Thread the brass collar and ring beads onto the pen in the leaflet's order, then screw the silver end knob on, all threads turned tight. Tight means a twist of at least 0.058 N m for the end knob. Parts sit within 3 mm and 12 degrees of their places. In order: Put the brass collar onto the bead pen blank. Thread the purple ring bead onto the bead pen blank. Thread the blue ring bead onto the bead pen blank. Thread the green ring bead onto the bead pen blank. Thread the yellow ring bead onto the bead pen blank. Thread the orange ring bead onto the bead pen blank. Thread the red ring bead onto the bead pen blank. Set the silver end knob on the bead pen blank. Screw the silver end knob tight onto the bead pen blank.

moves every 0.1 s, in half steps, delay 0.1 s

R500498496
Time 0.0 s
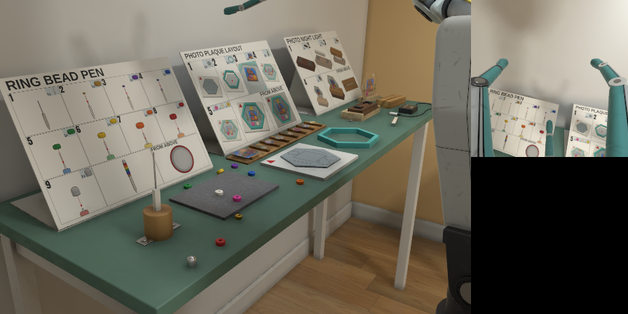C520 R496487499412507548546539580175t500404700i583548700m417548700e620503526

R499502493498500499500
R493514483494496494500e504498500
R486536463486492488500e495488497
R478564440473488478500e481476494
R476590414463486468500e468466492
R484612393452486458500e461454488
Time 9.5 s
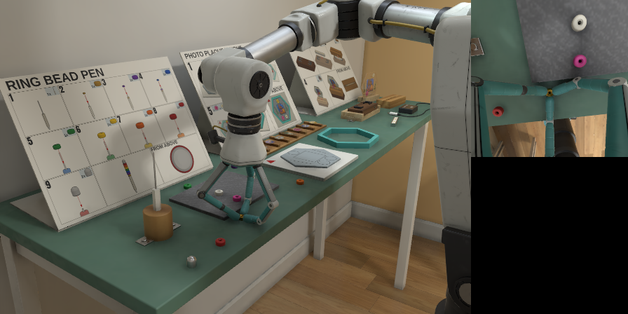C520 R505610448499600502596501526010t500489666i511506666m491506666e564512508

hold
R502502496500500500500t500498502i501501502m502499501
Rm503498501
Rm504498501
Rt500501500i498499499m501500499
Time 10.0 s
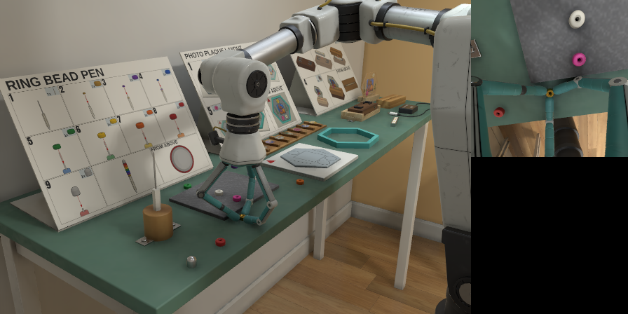C520 R506611448500600500597500523012t500488666i512507667m491505667e565513509

Rt500502499i496498498m501499498
hold
Rt500502500i496497499m502499499
hold
hold
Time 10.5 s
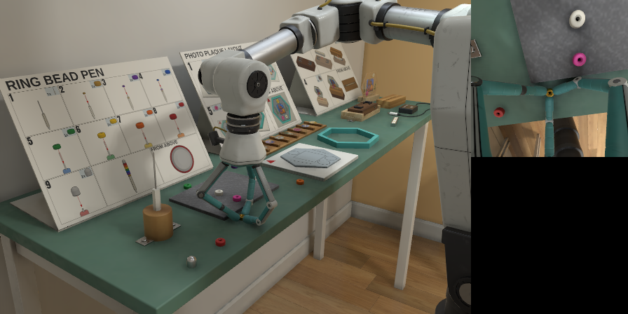C520 R505611448500600500597500524010t500488666i511506667m492505666e565513509

R501492498
R497480496
R488456493500494500500
R474430488500490500500t500503499
R458408481500486500500
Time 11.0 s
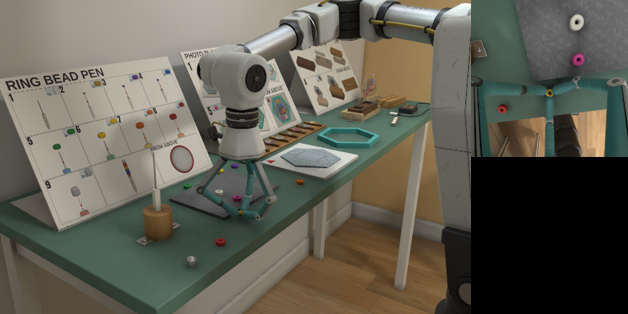C520 R505607447500600500597500525010t500488667i511506667m492505667e565512509

R446390477501482498500
R440382476501480498500i497498498
R437376474500480500500e469442460
R430378473500480500500
R425382470500478500500
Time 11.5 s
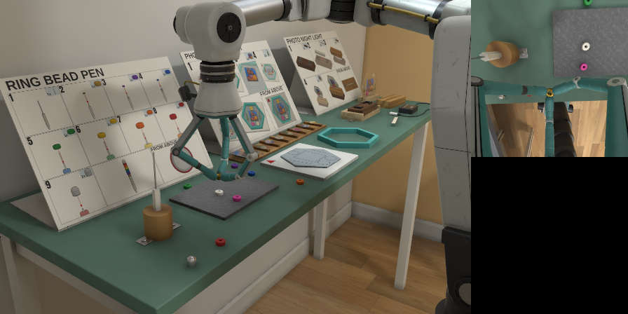C520 R494585444500600500593500537009t500489667i511506667m492505667e560503503

R414394466502476501500
R406408464502476501500
R404432463500474500500
R410452464500474500500
R429474472499478502500
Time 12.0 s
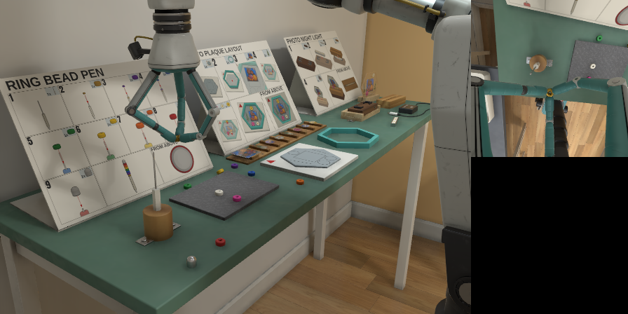C520 R476566437501600500586499552009t500489667i511506667m492505667e550495490

R450486479501484503500
R471494486
hold
Rt500502498m501498500
hold
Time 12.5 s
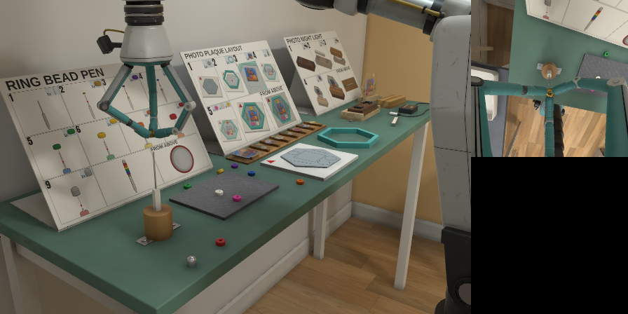C520 R467564434500600500581500559009t500489667i511506667m492505667e543495481

hold
R501508498
R502518496
R502532496
R502538496
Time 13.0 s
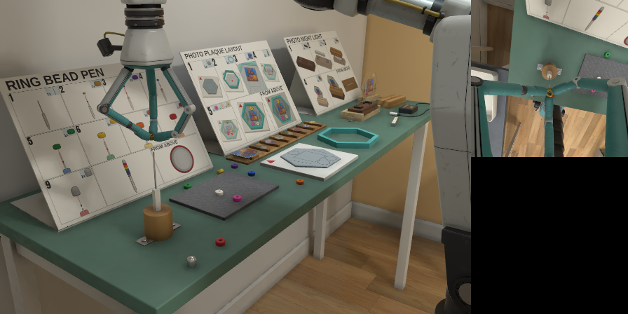C520 R467566434500600500581500559009t500489666i511506667m491504667e543495481

R501538498i497497498m503500499
R501536498
R501544498
R502556496
R502568496
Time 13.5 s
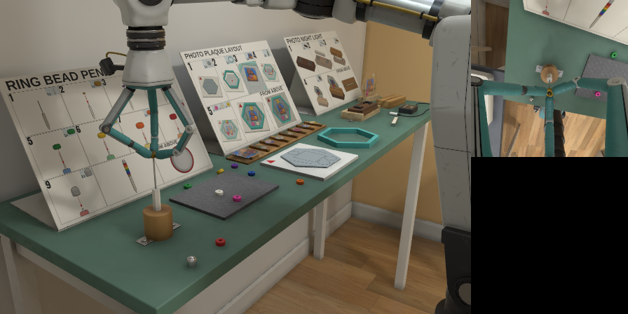C520 R467574434500600500581500559009t500489666i511505667m492505667e542499482

R501572498
R499562497
R501546498t500501500i498499498m501499499
R500526496i499500500m501500500
R501512498t500499500i501500500m499500500
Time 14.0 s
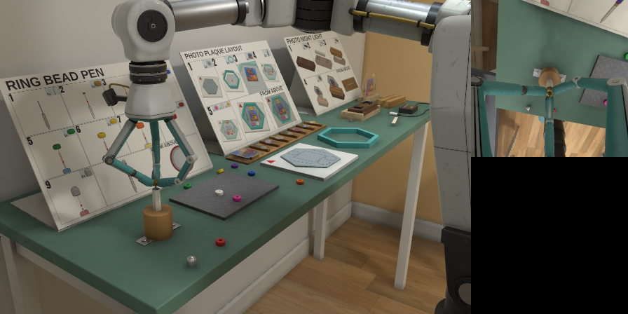C520 R467587434500600500581500559010t500489666i511506667m491505667e541506483

Ri501500500m499501500
Rt500498500i502501500m498501500
Rt500497500i502501500m498502500
Rt500494500i505503500m493504500
Rt500493501i505504500m492505500
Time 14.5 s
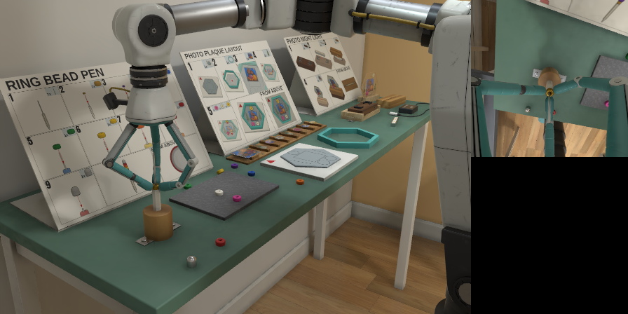C520 R467588434500600500581500559015t500486666i514507667m489507668e541507483

Rt500494501
Ri502502500
Rm499500500
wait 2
R502488496
R502474496
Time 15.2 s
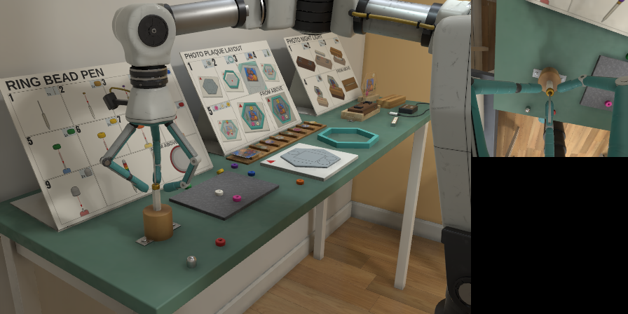C520 R467588434500600500581500559030t500479667i519511667m481511668e541507483

R499446497
R501422498
R503400506501500503500
R511394517502498505500
R524426540507494517500
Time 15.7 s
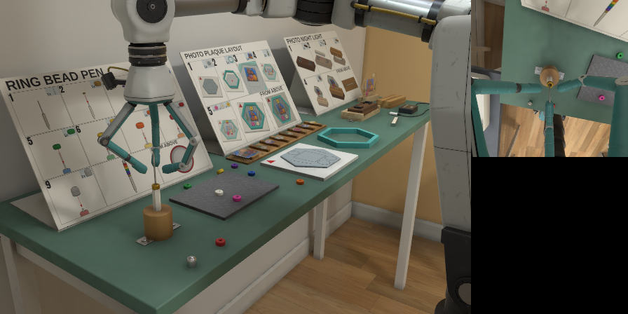C520 R468575434499600500581501559030t500479667i519511667m481511668e544499484

R534468562512490527500
R544506579517488536500
R549522586516488541500e605482599
R553532591518486542500
R555536596518486542500
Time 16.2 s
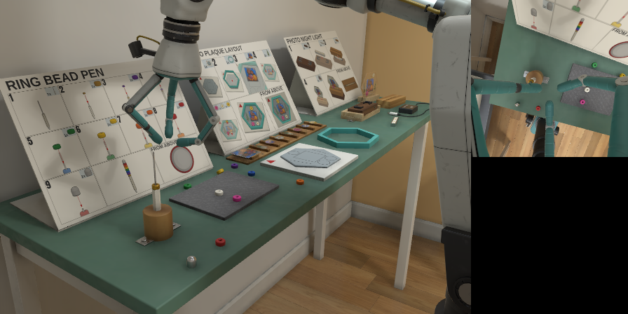C520 R472570447481598507576510564030t500479667i519511667m481511668e556494497

R558540602518486537500
R558544610517486532500
R557546616515484522500
R555546619511484508500
R552544622507484495500e605536551
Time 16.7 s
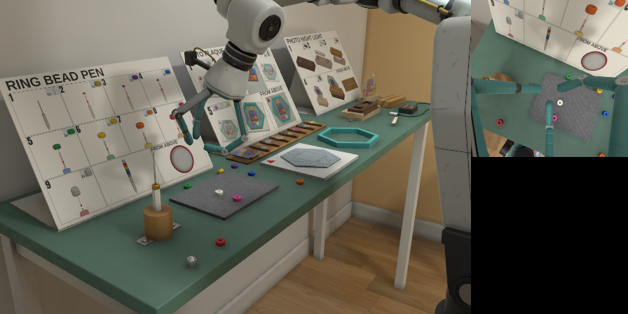C520 R483579472454588515564521574030t500479667i519511667m481511668e585498517

R551544624503486481500e585534537
R545540621498486470500e562530525
R541538616493486462500e534534517
R536534609489486458500e511528508
R535536599488486455500e489530503
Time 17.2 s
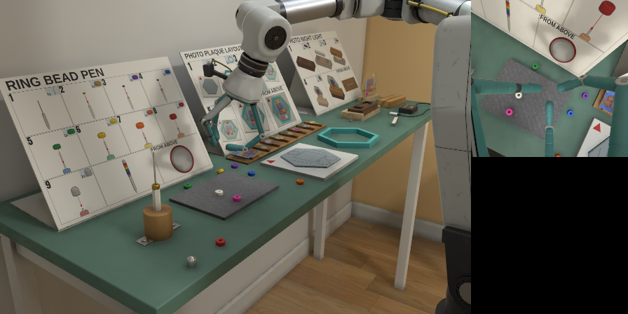C520 R492587495465593512559512580030t500479667i519511667m481511668e596502522

R530532594487488454500
R527534588487488457500
R524544573490490465500
R521554557493492476500
R515552535496494486500
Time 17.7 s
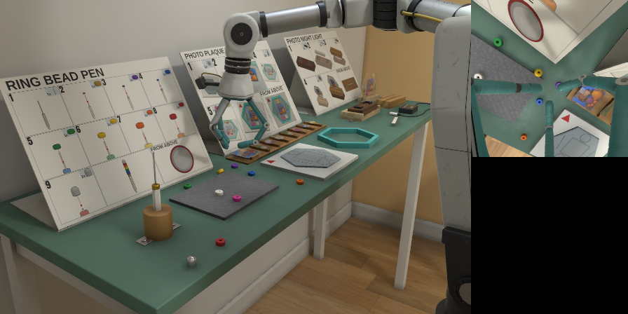C520 R500595513494600502554502584030t500479667i519511667m481511668e592509522

R508542518
R503526506
hold
hold
hold
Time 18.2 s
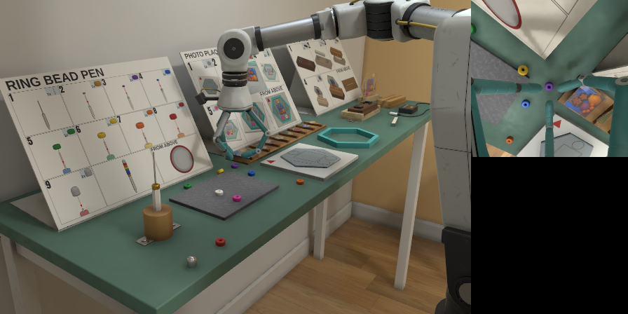C520 R502604518500600499552501586030t500479667i519511667m481511668e590513522

hold
R500506496
R498514495
R498524495
R498530495
R500530496
